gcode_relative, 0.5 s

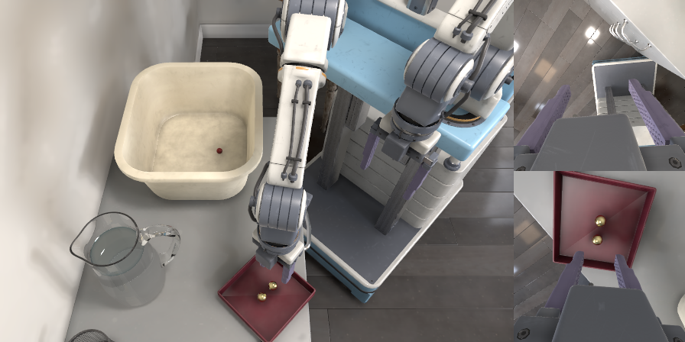R 751 132 80, 0 0 -100, 10 -100 0, 42. L 535 193 236, 0 0 -100, 0 -100 0, 80. Camera 977 311 822, -40 -41 -82, -71 71 0

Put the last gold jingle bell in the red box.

T1 G91 G1 X-23.1 Y-16.0 Z47.0 A-0.3 B0.2 C0.0 S80.0
